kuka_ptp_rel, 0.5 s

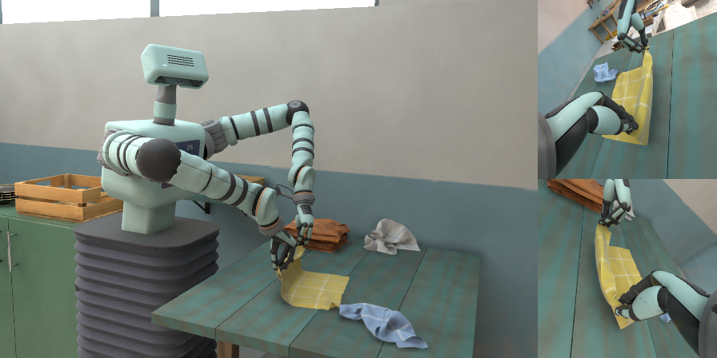R joints 88 60 -94 109 90 -42 40, 465 -102 890, -19 1 -98, 68 72 -13, 0, tips 13 32 105, 19 41 105, 3 39 106. L joints 110 57 -122 115 81 -24 54, 447 106 896, -19 0 -98, -71 69 14, 0, tips 11 -44 103, 18 -38 103, 3 -42 107. Torso joints 246. Base. Camera 919 -1264 1324, -38 91 -16, 92 39 3

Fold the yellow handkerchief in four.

R: PTP_REL {A1 -1.13, A2 -6.61, A3 3.43, A4 -17.40, A5 24.28, A6 -7.32, A7 -20.05}
L: PTP_REL {A1 -5.75, A2 -3.35, A3 7.50, A4 -15.71, A5 36.11, A6 -9.96, A7 -29.43}
SET_torso({t1 -1.4})
